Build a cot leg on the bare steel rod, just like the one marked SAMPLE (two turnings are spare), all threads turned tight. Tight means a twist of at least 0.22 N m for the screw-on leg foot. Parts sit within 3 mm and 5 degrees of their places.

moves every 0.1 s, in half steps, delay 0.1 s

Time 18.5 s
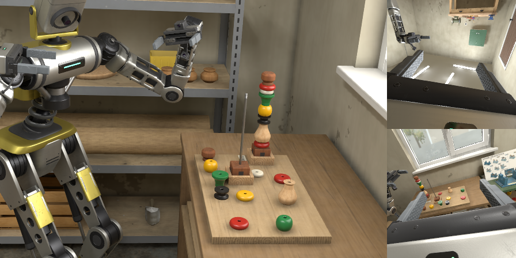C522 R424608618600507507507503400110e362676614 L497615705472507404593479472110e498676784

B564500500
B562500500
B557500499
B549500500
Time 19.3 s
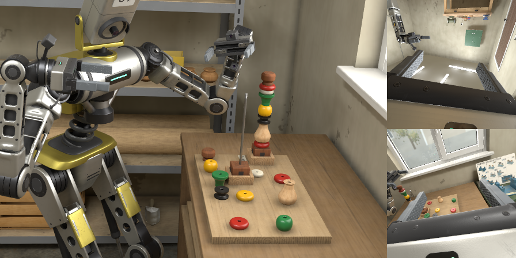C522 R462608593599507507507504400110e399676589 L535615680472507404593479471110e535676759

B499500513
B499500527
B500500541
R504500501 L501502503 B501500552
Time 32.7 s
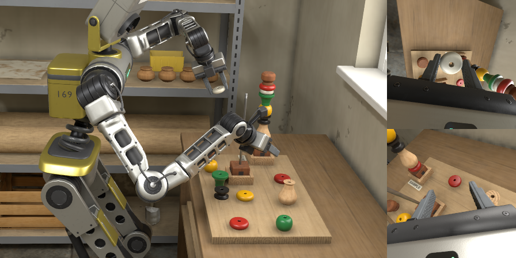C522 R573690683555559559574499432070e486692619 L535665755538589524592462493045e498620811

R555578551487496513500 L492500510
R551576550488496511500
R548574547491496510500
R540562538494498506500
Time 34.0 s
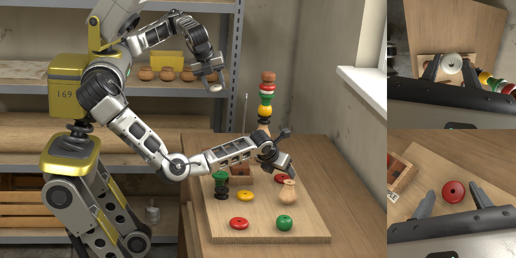C522 R590716699545570555577500436070e500687639 L534665757535591523594466491045e495620814

R506522506
R503522503
R502518501
R500510500
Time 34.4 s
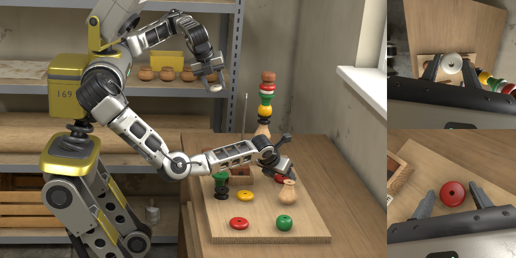C522 R591720700545570555577500436070e500687641 L534665757535591523594466491045e495620814

hold
hold
R500500500497500501460
R500500500497500501460
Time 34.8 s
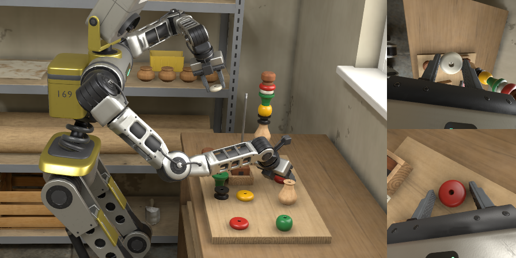C522 R591721701545570555577500436070e500687641 L534665757535591523594466491045e495620814

R500500500500500500460
R500500500500500500490
R500498500500500500490
R500484500500500500490
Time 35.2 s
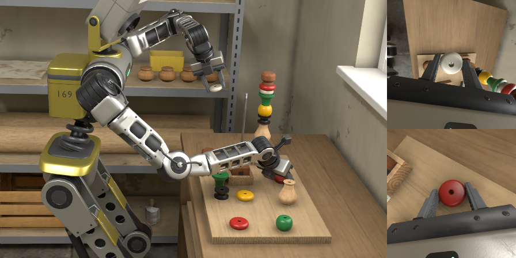C522 R591722700545571554577500436055e500687641 L534665757535591523594466491045e495620814

R499466497
R493438489e501498485
R483418475500502500500e496498473
R469414460500504500500
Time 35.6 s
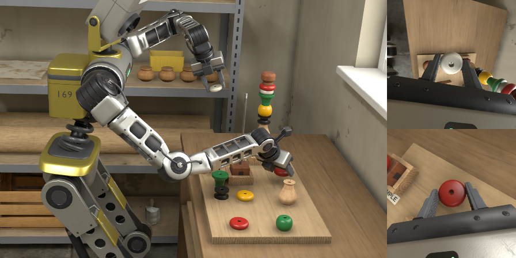C522 R590712699545571554577500436055e501686640 L534665757535591523594466491045e495621814

R459418451500504500500
R453420451502504501500
R449418456502504501500
R445416461499504502500
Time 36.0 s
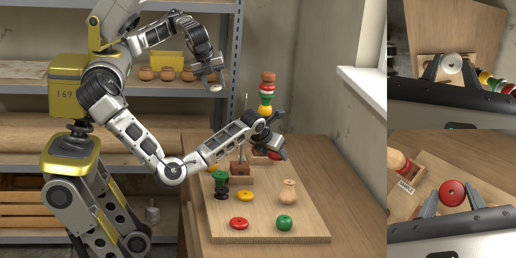C522 R581694689548570553574500433055e498686629 L534665757535591523594466491045e495620814

R443416467499504502500
R442414477500504500500e501486477
R440414485500504500500e507484485
R437414494499504502500e515478492
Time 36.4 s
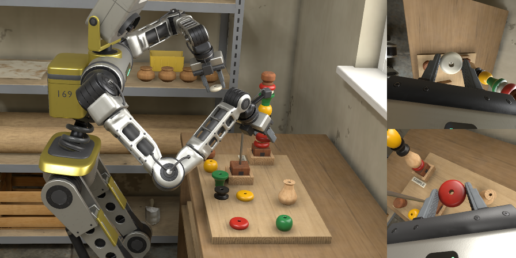C522 R568676683550570551572499430055e497684622 L534665757535591523594466491045e495620814

R436414502499504502500
R435416513500504500500e529458495
R434418521502504501500e533436481
R440420529501504503500e538416474
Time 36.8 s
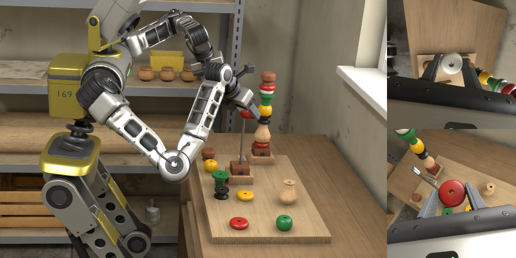C522 R555658684552570549569499428055e501677620 L534665757535591524594466491045e495620814

R449426534e536406480
R469444532500502500500e528422492
R488464525e518452502
R499484515
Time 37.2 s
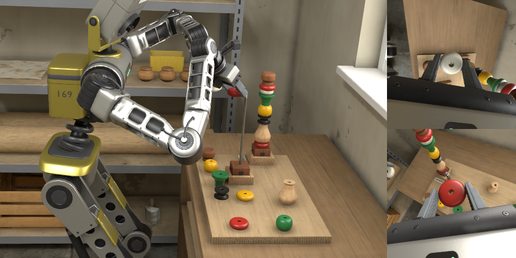C522 R546644690553571547567499426055e508660616 L534665757535591524594466491045e495620814

hold
hold
hold
R508500507
R518500516
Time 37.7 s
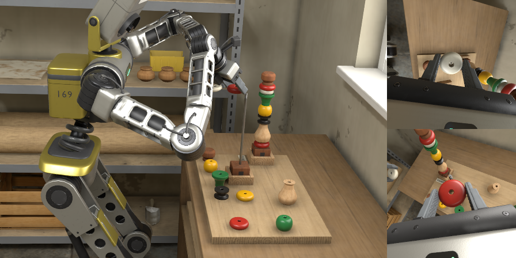C522 R546643692552571548568500426055e509657617 L534665757535591523594466491045e495620814

R531502529
R538502538
R534502532
R522502522
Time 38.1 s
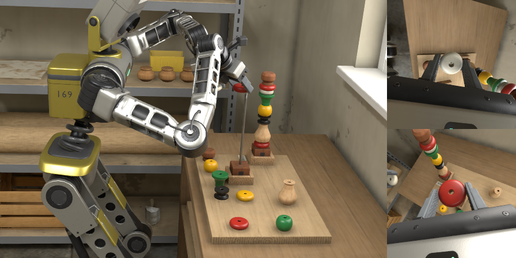C522 R552643697552571548568500426055e512656622 L534665757535591524594466491045e495620814

R511508510
R503514503
R500520500
R501522498
